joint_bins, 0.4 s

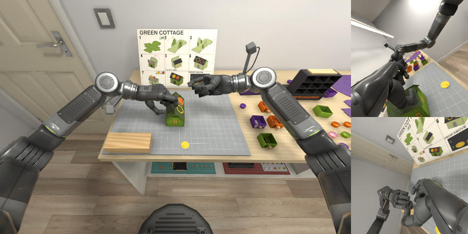R joints 55 41 -40 97 115 -57 60, 486 -55 211, -43 90 -2, 83 38 -41, 25, tips 16 19 106, 16 75 108, 7 44 74, -10 40 66, -21 39 60. L joints 60 38 -51 98 117 -57 -52, 456 20 127, -1 -56 -83, 1 83 -56, 17, tips 17 -25 107, 17 -69 108, 6 -43 74, -10 -40 66, -22 -39 59. Torso joints 257. Base. Head 0 45. Camera 109 0 492, 65 0 -76, 0 -100 0

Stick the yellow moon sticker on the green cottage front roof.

136 123 123 121 124 105 76 65 128 128 128 128 128 128 128 128 128 128 128 128 128 128 128 102 107 159 81 168 111 65 46 128 128 128 128 128 128 128 128 128 128 128 128 128 128 128 128 128 128 128 128 128
